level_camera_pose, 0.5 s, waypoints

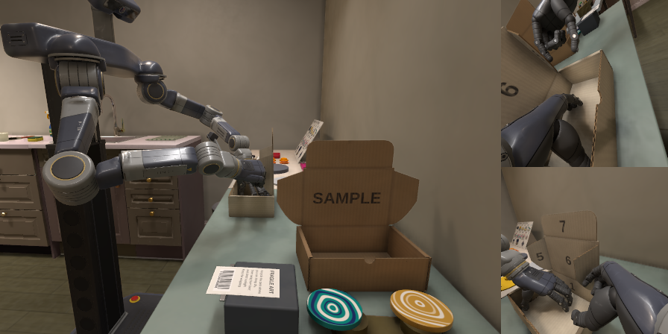R 4 236 881, 5 71 71, 95 -24 18, 32, tips 15 13 124, 16 76 125, 7 44 74, -10 40 66, -21 39 59. L -6 348 1014, 1 100 -1, -47 1 88, 96, tips 15 20 118, 21 -111 120, 4 -116 119, -12 -116 116, -28 -113 96. Base. Camera 357, 0 21 98, 100 1 0
R501559470505571571595476518032t500500500i500500500m500500500r500500500l500500500 L498587504501600499453501588096t500500500i500500500m500500500r500500500l500500500 B500500500

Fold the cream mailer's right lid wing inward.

R502559458505571571595476518034t500501500i499505500 L498589504500600499454501589096t501492502i500501501m500503502
